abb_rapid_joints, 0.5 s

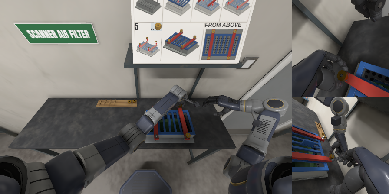R joints 62 38 -21 78 76 -106 -73, 453 -378 181, 21 31 -93, 53 76 38, 65, tips 15 7 124, 21 86 126, 4 87 125, -12 87 122, -28 89 109. L joints -41 56 -8 40 1 -59 10, 547 -243 99, 0 0 -100, -79 62 0, 5, tips -1 -31 124, 31 -59 125, 6 -45 69, -10 -42 62, -22 -41 56. Torso joints 686. Base. Head 0 49. Camera 112 -3 685, 66 0 -75, 0 -100 0
T_ROB_R: MoveAbsJ [62.5,37.7,-20.5,77.6,76.2,-106.3,-72.5], vmax, fine, tool0;
T_ROB_R: g_MoveTo 64.5;
T_ROB_R: Set_thumb [14.6,6.9,124.4];
T_ROB_R: Set_index [20.7,86.2,125.6];
T_ROB_R: Set_middle [4.2,86.6,125.2];
T_ROB_R: Set_ring [-12.5,86.8,121.9];
T_ROB_R: Set_little [-27.9,89.1,109.3];
T_ROB_L: MoveAbsJ [-41.0,55.8,-8.1,39.7,1.0,-58.6,9.6], vmax, fine, tool0;
T_ROB_L: g_MoveTo 5.4;
T_ROB_L: Set_thumb [-0.8,-31.4,124.3];
T_ROB_L: Set_index [31.1,-59.0,125.2];
T_ROB_L: Set_middle [6.5,-44.6,69.4];
T_ROB_L: Set_ring [-10.2,-42.0,62.0];
T_ROB_L: Set_little [-21.8,-40.7,56.1];
Set_torso [686.4];
Set_base [0.0,0.0,0.0];
Set_head [0.1,48.7];

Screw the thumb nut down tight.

T_ROB_R: g_MoveTo 64.4;
T_ROB_R: Set_thumb [14.5,6.4,124.3];
T_ROB_R: Set_index [20.7,85.9,125.6];
T_ROB_R: Set_middle [4.3,86.6,125.1];
T_ROB_R: Set_ring [-12.5,86.6,121.8];
T_ROB_R: Set_little [-27.9,89.5,109.0];
T_ROB_L: g_MoveTo 15.6;
T_ROB_L: Set_thumb [17.1,-25.6,124.0];
T_ROB_L: Set_index [15.2,-64.7,125.3];
T_ROB_L: Set_middle [6.4,-44.7,68.8];
T_ROB_L: Set_ring [-10.2,-42.0,61.7];
T_ROB_L: Set_little [-21.4,-40.8,56.1];
Set_base [0.0,-0.1,0.0];
